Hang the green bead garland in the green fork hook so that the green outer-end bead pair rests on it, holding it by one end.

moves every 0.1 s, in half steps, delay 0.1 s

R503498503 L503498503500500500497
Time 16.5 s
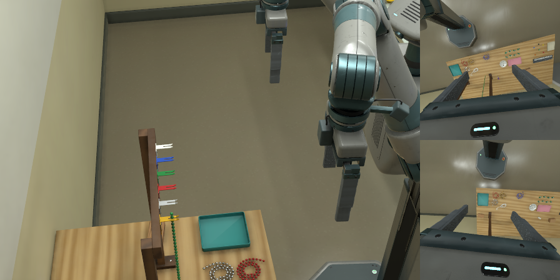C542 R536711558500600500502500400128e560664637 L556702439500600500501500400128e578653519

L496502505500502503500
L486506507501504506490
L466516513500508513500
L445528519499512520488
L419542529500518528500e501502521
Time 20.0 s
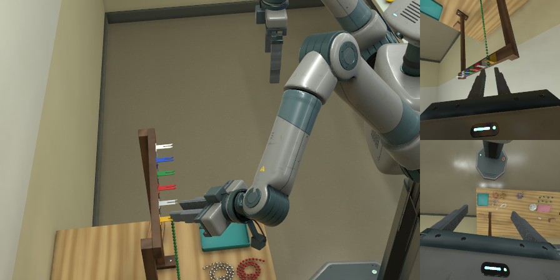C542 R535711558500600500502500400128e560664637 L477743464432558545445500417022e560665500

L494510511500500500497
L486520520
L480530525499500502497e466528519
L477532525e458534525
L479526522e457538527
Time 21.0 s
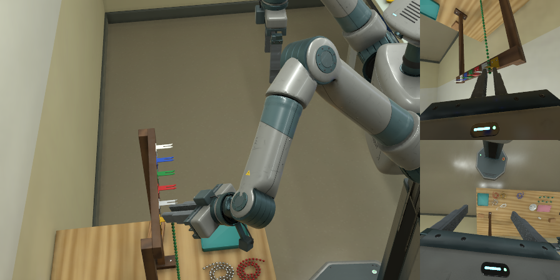C542 R536711558500600500502500400128e560664637 L471751469432557545445500417017e552673507

L503498503500500500497
L503498503500500500496
L503498503500500500497
hold
L503498503500500500497
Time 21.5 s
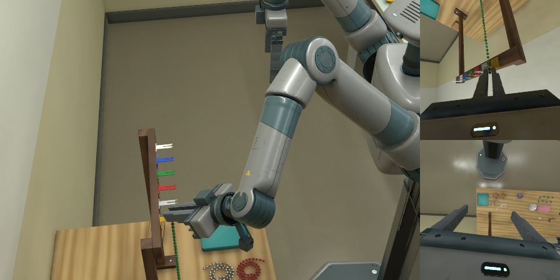C542 R535711558500600500502500400128e560664637 L471751469432557545445500417007e551673507

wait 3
L503496503
L506496502
L512494505
L522494505
L532494506
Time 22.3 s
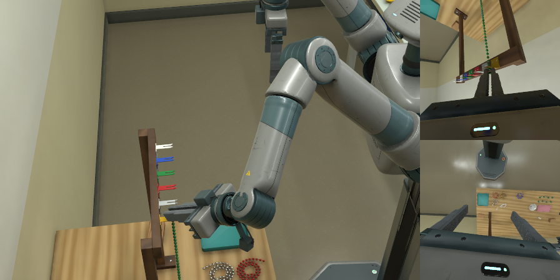C542 R535711558500600500502500400128e560664637 L471751469432557545445500417007e552673507

L540496508
L544496516
L542498527
L531496544
L520496558
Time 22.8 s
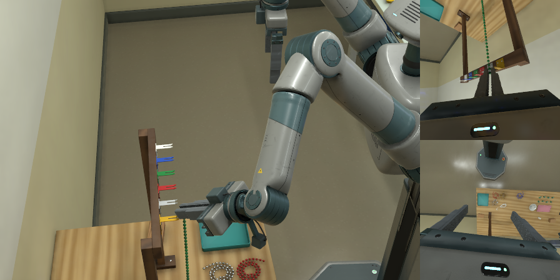C542 R536711558500600500502500400128e560664637 L479750471431557545445500416007e555669511

L508498572
L503498578
L499498580
L497496578e510500563
L495498579e511502561
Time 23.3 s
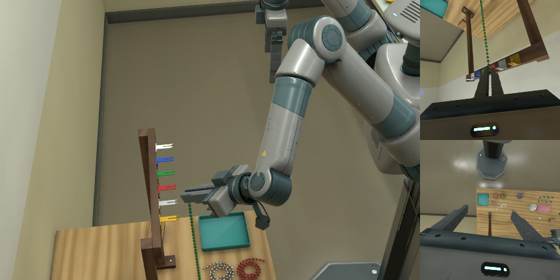C542 R535711558500600500502500400128e560664637 L480750485431557545445500416007e557669524

L490498578e520494548
L487500578e530482530
L484498575e538472513
L484496567e529478509
L482496553e520486504
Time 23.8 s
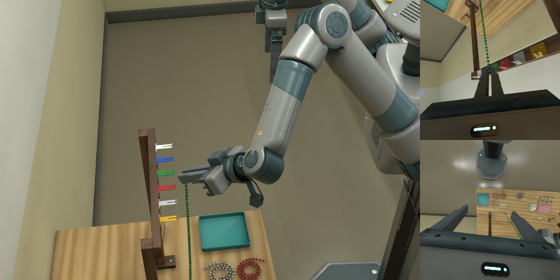C542 R536711558500600500502500400128e560664637 L477750503432557545445500417007e564665531

L482496534e506496502
L483498517
L489498507
hold
L502498501
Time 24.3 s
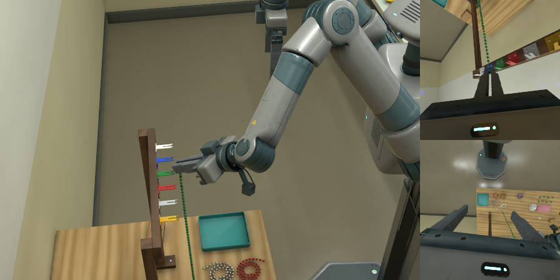C542 R535711558500600500502500400128e560664637 L473750507432558545445500417007e565664531

hold
hold
hold
hold
hold
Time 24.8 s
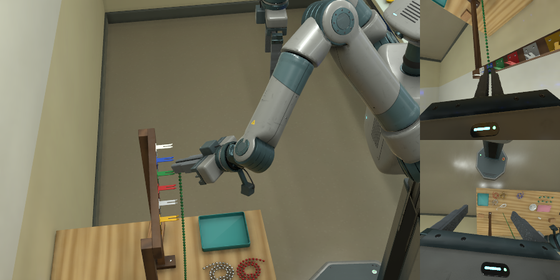C542 R536711558500600500502500400128e560664637 L473750507432557545445500417007e565664532

hold
hold
hold
hold
hold
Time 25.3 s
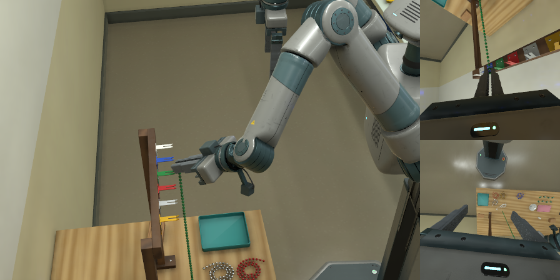C542 R536711558500600500502500400128e560664637 L473750507432557545445500417007e565664532

hold
hold
L502498501
L499498502
L493498499
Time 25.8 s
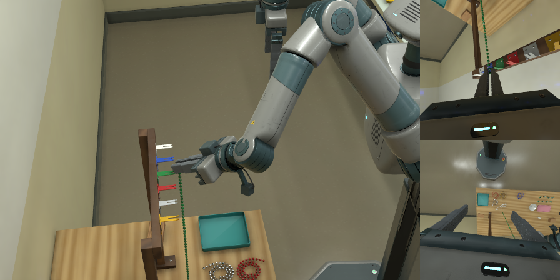C542 R536711558500600500502500400128e560664637 L473750507432557545445500417007e565664532

L487498500
L481498497
L478498498
L478496498
L481498497
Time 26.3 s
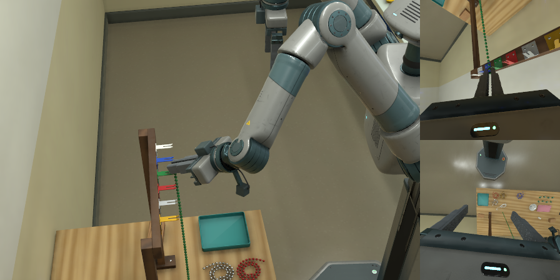C542 R535711558500600500502500400128e560664637 L469750507432558545445500417007e563665531

L484498497
L490500500
L494500501
L499500502
hold
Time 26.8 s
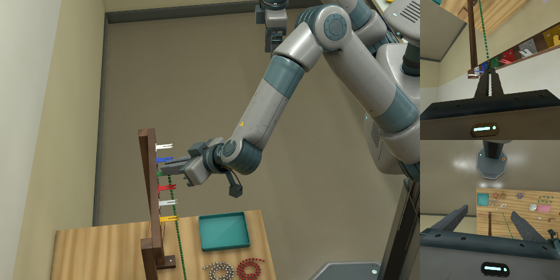C542 R536711558500600500502500400128e560664637 L466751506432558545445500417007e561667530

hold
hold
hold
hold
hold
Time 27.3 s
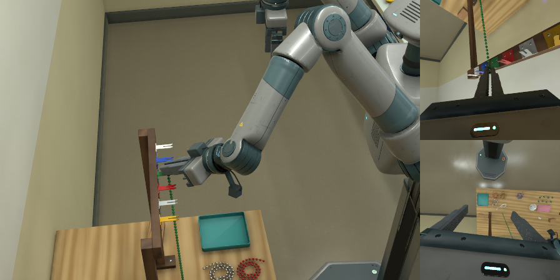C542 R536711558500600500502500400128e560664637 L466751506432557545445500417007e561667530

hold
hold
hold
hold
hold
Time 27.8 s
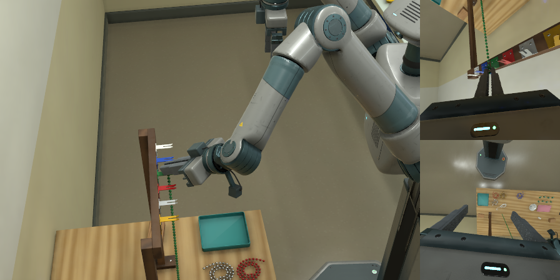C542 R536711558500600500502500400128e560664637 L466751506432557545445500417007e561667530

L504498501500500500517
hold
hold
hold
L503496500500500500504
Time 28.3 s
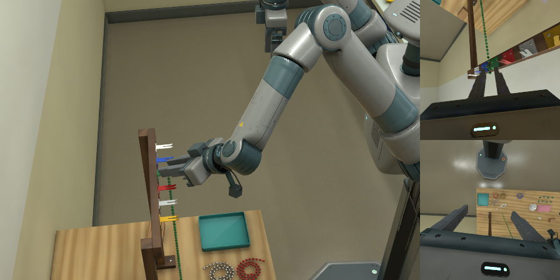C542 R536711558500600500502500400128e560664637 L466751506432558545445500417024e561667530

L507492498
L512486495502500501510
L528472485
L543458476500500500510
L562440463500500500500
